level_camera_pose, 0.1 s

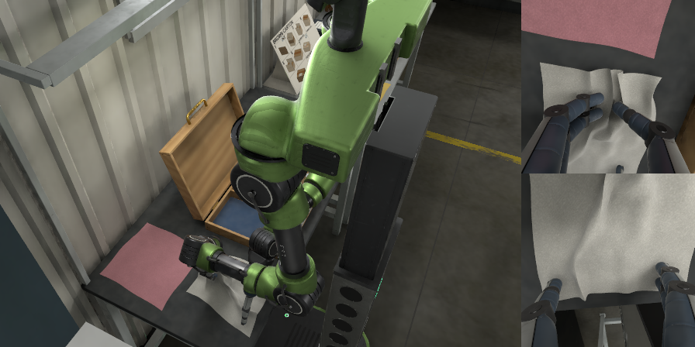R -20 1341 718, 0 100 0, 45 0 89, 126, tips 0 -75 146, 12 74 147, -12 75 147. L -155 1328 823, 2 100 5, 45 -5 89, 12, tips 0 15 145, 12 -14 146, -12 -14 146. Base. Camera 1357, 0 73 69, 100 0 0
R495835430500600500545500589126t500500500i500500500m500500500 L461832456502600505545495589012t500500500i500500500m500500500 B500500500

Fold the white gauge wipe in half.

R495836430500600500545500589118t500504501i500498501m500497501 L461834456501600503545497589012m500499500
